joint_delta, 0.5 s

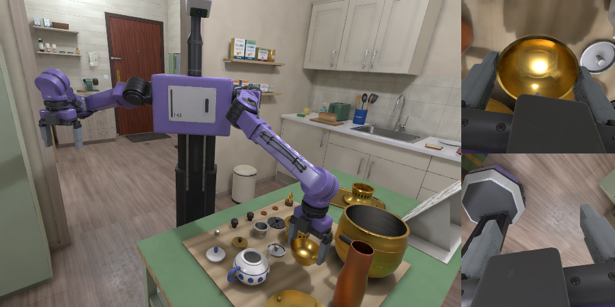R joints 142 115 55 132 -35 -149 83, 320 -429 285, 0 0 -100, 0 -100 0, 94. L joints 89 -16 -64 62 100 -78 -76, 600 386 98, 1 0 -100, -81 -59 0, 89. Torso joints 838. Base. Camera 1156 121 578, -94 5 -34, 3 100 6

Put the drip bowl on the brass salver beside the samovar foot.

R501503499502497500499500 L665465526709447462493481 T501 B500500500
